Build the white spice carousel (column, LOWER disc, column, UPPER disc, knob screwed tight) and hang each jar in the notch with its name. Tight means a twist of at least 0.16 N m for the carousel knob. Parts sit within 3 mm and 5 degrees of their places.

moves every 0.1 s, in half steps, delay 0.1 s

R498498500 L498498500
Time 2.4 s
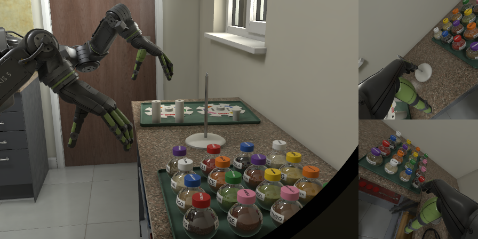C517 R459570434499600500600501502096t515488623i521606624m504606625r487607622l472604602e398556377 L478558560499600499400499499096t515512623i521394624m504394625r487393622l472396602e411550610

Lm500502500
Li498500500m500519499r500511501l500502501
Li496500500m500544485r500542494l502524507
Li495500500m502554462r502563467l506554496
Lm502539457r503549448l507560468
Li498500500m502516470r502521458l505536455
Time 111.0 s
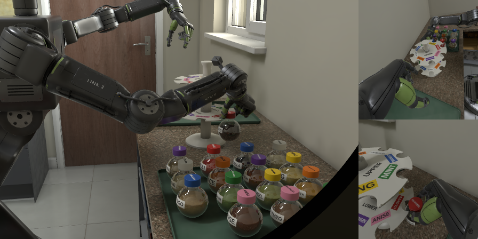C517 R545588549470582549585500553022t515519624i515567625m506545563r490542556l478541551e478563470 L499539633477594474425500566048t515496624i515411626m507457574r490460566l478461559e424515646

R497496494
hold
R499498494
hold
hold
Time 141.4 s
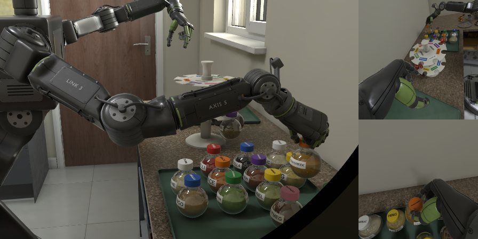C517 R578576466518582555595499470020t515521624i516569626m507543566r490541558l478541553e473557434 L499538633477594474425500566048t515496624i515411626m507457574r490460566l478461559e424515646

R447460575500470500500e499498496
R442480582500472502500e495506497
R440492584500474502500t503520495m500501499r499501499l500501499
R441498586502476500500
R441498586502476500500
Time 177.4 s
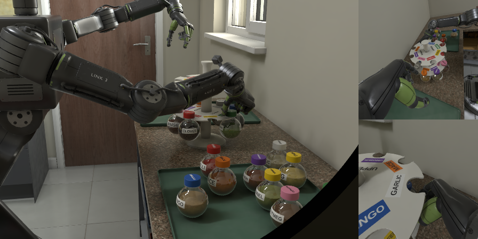C517 R548589561473582551588499547041t515507625i516583626m506544566r490541558l478541553e479559479 L499539633477594474425500566048t515496624i515411626m507457574r490460566l478461559e424515646

Rt499489500m500500506r500499504l501499505
Rt500497500m500499505l501499504
Rr500500502
R502492491i499500500m500500502r500500502l500500502
R513482479r500500502
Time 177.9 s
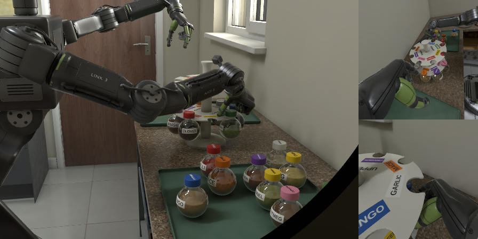C517 R548589561473582551588499547059t515496625i516598626m506543573r490540563l479539558e479559479 L499539633477594474425500566048t515496624i515411626m507457574r490460566l478461559e424515646

R519478458498502500500m500500501r500500502l500500501
R520478433498504500500r500500502
R516484412500506500500r500500502e505500440
R510494399502508502500
R505500395502510502500
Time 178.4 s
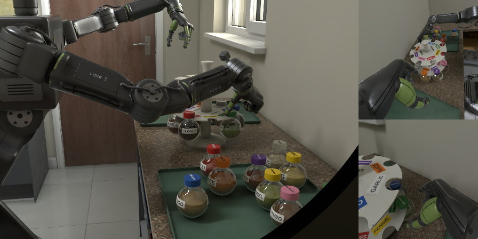C517 R553585544475582551590500544059t515497625i515598626m506543574r490540566l478539559e480559466 L499539633477594474425500566048t515496624i515411626m507457574r490460566l478461559e424515646

R503502396500510500500
R501504396500510500500
R502504398500510500500
R504502398500508500500
R505502395500508502500
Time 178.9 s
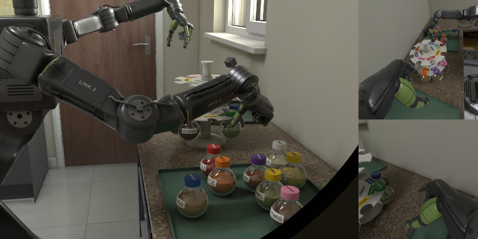C517 R555586516481582553594499535059t515497625i515598626m506543574r490540566l478539559e475563447 L499539633477594474425500566048t515496624i515411626m507457574r490460566l478461559e424515646

R503504396500510502500
R503504396500510500500
R503504396500510500500
R503502396502510500500
R504502398500510500500
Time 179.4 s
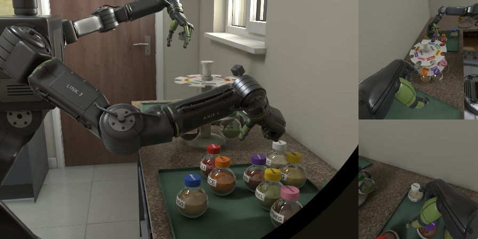C517 R557587485486582556597499525059t515497625i515598626m506543574r490540566l478539559e469564433 L499539633477594474425500566048t515496624i515411626m507457574r490460566l478461559e424515646

R504502398500510500500e487486464
R504504400500508502500e488482468
R502504402500508500500
R502506422500508500500
R500516453
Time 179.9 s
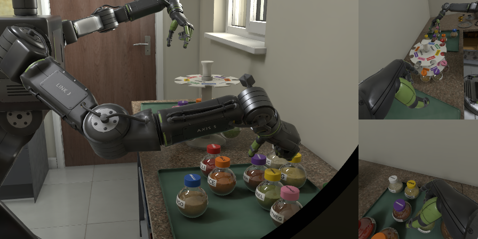C517 R559588459490582557599500517059t515497625i515598626m506543574r490540566l478539559e465560424 L499538633477594474425500566048t515496624i515411626m507457574r490460566l478461559e425515646

R500516480
R499506494
hold
hold
hold
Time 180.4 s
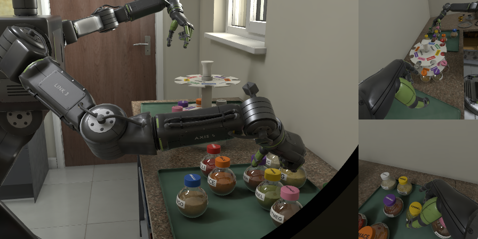C517 R559590457491582557599500517059t515497625i515598626m506543574r490540566l478539559e465561424 L499538633477594474425500566048t515496624i515411626m507457574r490460566l478461559e425515646

hold
hold
R498500502
hold
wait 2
R496512499t500511500i500490500
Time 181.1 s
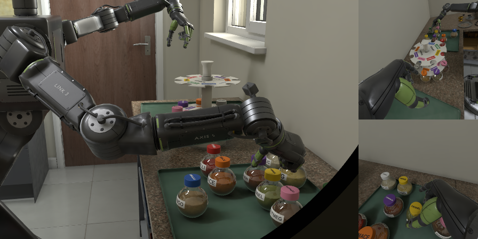C517 R559591457491582557599500517059t515497625i515598626m506543574r490540566l478539559e465561424 L499538633477594474425500566048t515496624i515411626m507457574r490460566l478461559e425515646

R496526499
R496532499t500509499i501492499
R496528499t500509499i501492499
R496516499t500510500i500490500
Rt500511500i500488500
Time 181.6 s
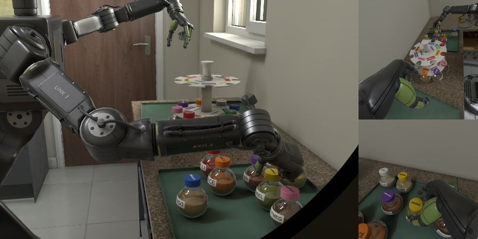C517 R559598457491582557599500517037t515511624i515583625m506543574r490540566l478539559e464563425 L499538633477594474425500566048t515496624i515411626m507457574r490460566l478461559e425515646

R498498498t500510500i500488500
Rt500509500i500488500
Rt500509500i500489500
Rt500503499i500494499m500500499r500500499
Rt501511497i502487496m500500497r500500497l501500498
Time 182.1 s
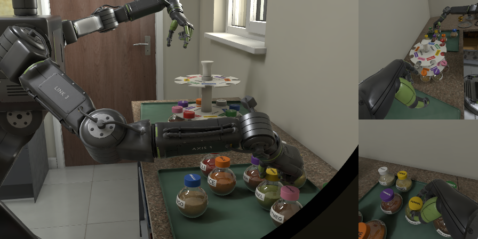C517 R559598456491582557599500517021t515521625i515571626m506543574r490540566l478539559e464563425 L499538633477594474425500566048t515496624i515411626m507457574r490460566l478461559e425515646

Rt502518495i503481494m500500497
R498494500t502519495i503483495m500500497r500500497l501500497
R498480500t501522495i502481495m500500497r500500497
R498460500500498500500m500500497r500500497l500500498
R496434503500496500500t502521495i502480494m500500497r500500497l500500498
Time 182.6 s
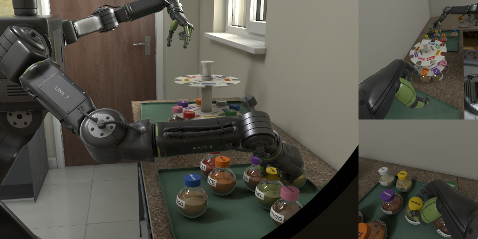C517 R559596457490582557599500517021t515521624i515570625m506543569r490540562l479539556e465562425 L499539633477594474425500566048t515496624i515411626m507457574r490460566l478461559e425515646

R494416509500494500500
R489410526500490500500m500500497r500501497l500501498
R484416546500490500500
R478434567500490500500m500500497l500501498
R470454583500490500500
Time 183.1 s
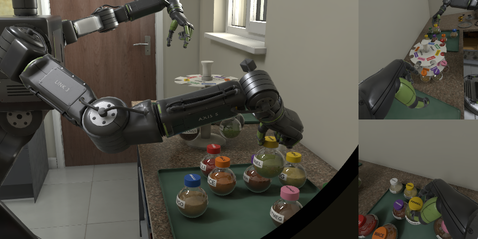C517 R555573467486582555597500525020t515521624i515570625m506543565r490541558l478541553e468556424 L499538633477594474425500566048t515496624i515411626m507457574r490460566l478461559e425515646

R468474591500490500500m500501498r499501499l500501498e504504511
R466488594502492500500
R468494593502492500500
R466498594500492500500t501521495m500501500r500502499
R466496594502492500500
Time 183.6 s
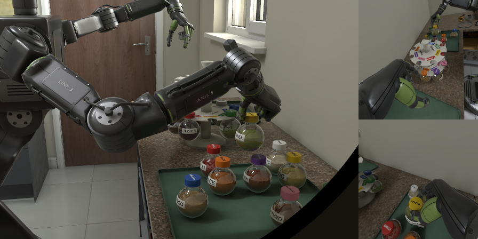C517 R547570490481582554595500532021t515521624i515570625m506544563r490542557l478542551e469559429 L499538633477594474425500566048t515496624i515411626m507457574r490460566l478461559e425515646

R466496592502492500500
R466498594500492500500
R468496593500492498500
R468500593502492498500
R468510591502492500500
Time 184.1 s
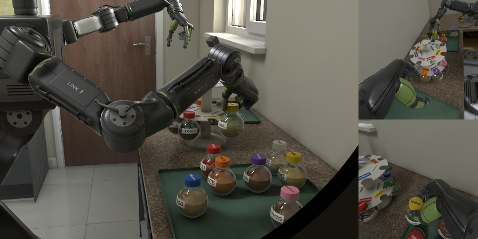C517 R539570516478582552592500539021t515521624i515570625m506545563r490543556l478542551e473563439 L499539633477594474425500566048t515496624i515411626m507457574r490460566l478461559e425515646

R471526585500492500500
R475544576500492500500
R484562556500492500500
R490570536500494500500e492524524
R493552526502496500500
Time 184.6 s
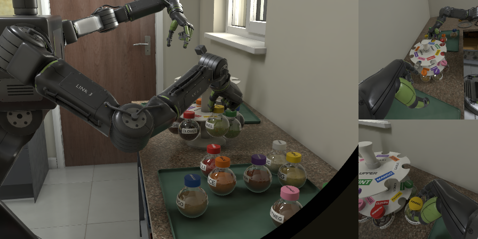C517 R533582536473582550589500546021t515521624i515570625m506545563r490543556l478542551e473569450 L499539634477594474425500566048t515496624i515411626m507457574r490460566l478461559e425515646

R494526523
R494510513
R496502503
hold
hold
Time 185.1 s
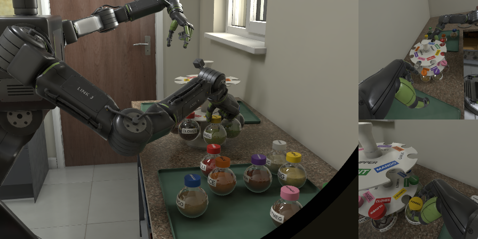C517 R532589541473582551588500547021t515521624i515570625m506545563r490543556l478542551e472571452 L499539633477594474425500566048t515496624i515411626m507457574r490460566l478461559e424515646

hold
hold
R499496496
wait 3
R494494509
R492492524
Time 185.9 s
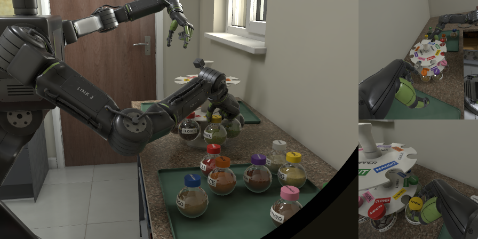C517 R532589541473582551588500547021t515521624i515570625m506545563r490543556l478542551e473570453 L499539633477594474425500566048t515496624i515411626m507457574r490460566l478461559e425515646

R491494530
R493498530
R493498528
R494496521500500498500
R496498511
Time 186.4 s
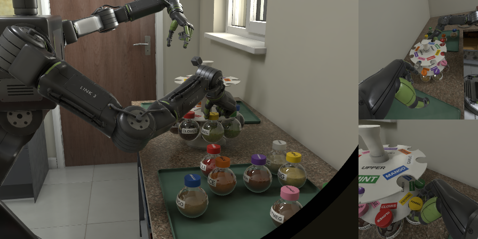C517 R530588549473582551588500547021t515521624i515570625m506545563r490543556l478542551e474570458 L499539634477594474425500566048t515496624i515411626m507457574r490460566l478461559e425515646

R498502502500500500500
R500504498
R497502496
hold
hold
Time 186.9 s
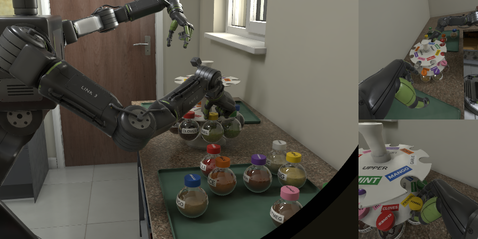C517 R530589550473582550588500547021t515521624i515570625m506545563r490543556l478542551e474571459 L499539633477594474425500566048t515496624i515411626m507457574r490460566l478461559e425515646

hold
R500498498t501511498i502490498
Rt501500500i500499500
Rt500498500i500502500
R497496496t500496500i500504500
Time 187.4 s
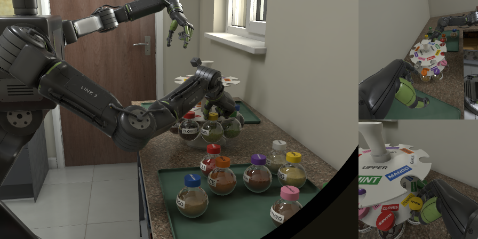C517 R530589550473582550588500547023t515520624i515571626m506545563r490543556l478542551e474571459 L499539633477594474425500566048t515496624i515411626m507457574r490460566l478461559e425515646

Rt500491500i500511500m500499503r500499502l500499501
Rt500485500i500517500m500499507r500500504l501497503
Rt500489500i500513500m500498507r500499504l501498505
Rm500500506r500497504
Rt500499500i500501500m500500504r500498504l500500502
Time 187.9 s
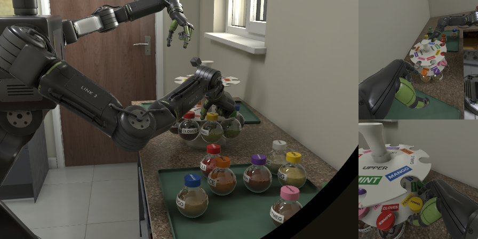C517 R530589550473582550588500547045t515505624i515588626m506543570r490542560l479539555e474571459 L499539633477594474425500566048t515496624i515411626m507457574r490460566l478461559e425515646

Rm500500503r500499505l500500502
R500492490m500500502r500501503
R504484477r500500502l500500502
R506478454r500500501
R501478429500498500500l501500502
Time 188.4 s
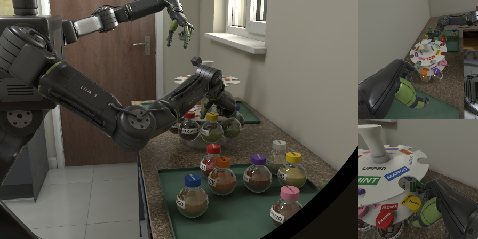C517 R531586545473582550588500547046t515505624i515589626m506544574r490540565l478539558e474570455 L499539634477594474425500566048t515496624i515411626m507457574r490460566l478461559e425515646

R490484410500496500500
R480494402500494500500
R476502401500494502500
R476504401500494502500
R476504401500494502500
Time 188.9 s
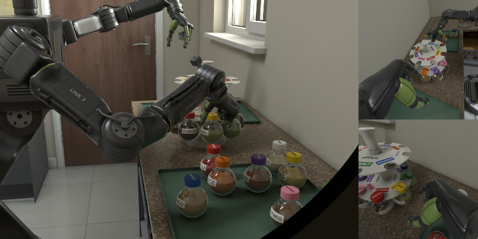C517 R528585522471582549586500551046t515505624i515589626m506544574r490540566l479539559e466570435 L499538633477594474425500566048t515496624i515411626m507457574r490460566l478461559e425515646

R474504401500494502500
R474504401500492500500
R475504399500492500500
R476502401500494502500
R474504401500494502500
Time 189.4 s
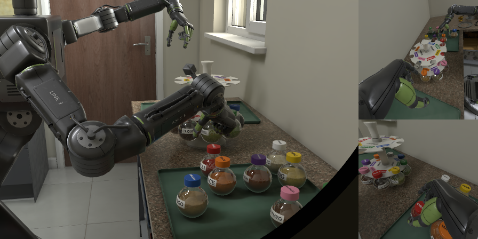C517 R521586495469582547583499556046t515505624i515589626m506544574r490540566l479539559e454568417 L499538633477594474425500566048t515496624i515411626m507457574r490460566l478461559e425515646

R474504401500494500500
R476504401500494500500
R476504401500494502500e460472457
R473504399500494502500
R474504403500494500500
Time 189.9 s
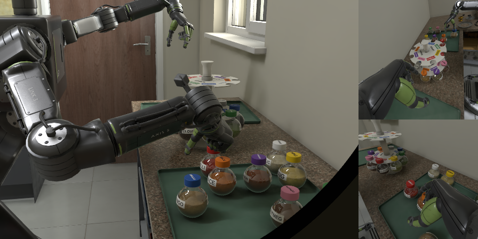C517 R514587468466582546580500560046t515505624i515589626m506544574r490540566l479539559e442561404 L499538633477594474425500566048t515496624i515411626m507457574r490460566l478461559e425515646

R475504409500494500500
R481508428500496502500
R486516456
R492516479498498500500
hold
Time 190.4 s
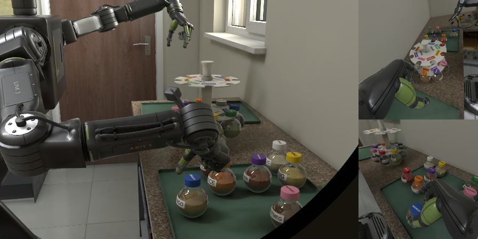C517 R510590449464582545578500563046t515505624i515589626m506544574r490540566l479539559e436558400 L499538633477594474425500566048t515496624i515411626m507457574r490460566l478461559e425515645

hold
hold
hold
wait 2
R498498502
hold
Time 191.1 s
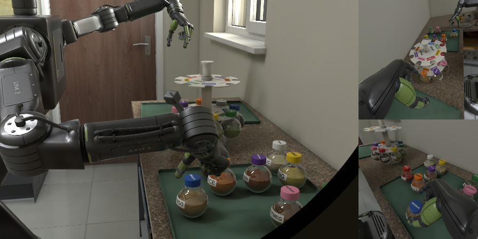C517 R510591449464582544577500563046t515505624i515589626m506544574r490540566l479539559e436558400 L499538633477594474425500566048t515496624i515411626m507457574r490460566l478461559e425515645

hold
hold
R498514502
R499528504
R499532504
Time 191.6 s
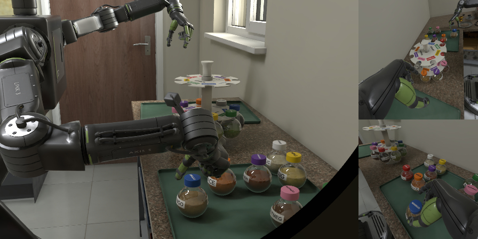C517 R510594449464582544577500563046t515505624i515589626m506544574r490540566l479539559e436559401 L499538633477594474425500566048t515496624i515411626m507457574r490460566l478461559e425515645

R500528502
R498516502
hold
hold
hold
Rt500511500i500490500
